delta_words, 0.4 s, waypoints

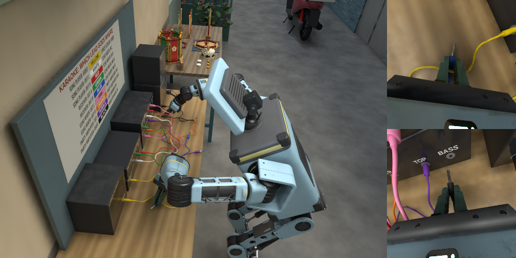R -136 1104 1596, -63 78 -5, 8 13 99, 13. L -122 1136 929, -38 79 -48, -78 0 62, 13. Base. Camera 1934, 2 60 80, 100 -4 0

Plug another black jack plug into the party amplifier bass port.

R left 11 down 2 away 10 tipleft 1 close 12 L right 0 close 12 B500500500
